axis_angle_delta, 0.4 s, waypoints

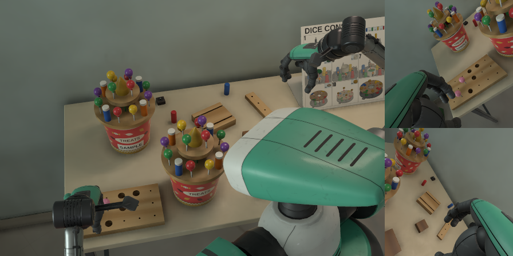R 339 -301 357, -1 -1 -100, 100 1 -1, 53, tips 15 13 124, 24 80 125, 7 81 125, -10 40 66, -21 39 59. L 410 295 243, 0 0 -100, -86 51 0, 33, tips 15 -23 124, 24 -71 126, 7 -70 125, -10 -40 66, -22 -39 59. Base. Camera -137 486 1126, 51 -45 -73, -66 -75 0

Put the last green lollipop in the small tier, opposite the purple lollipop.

done
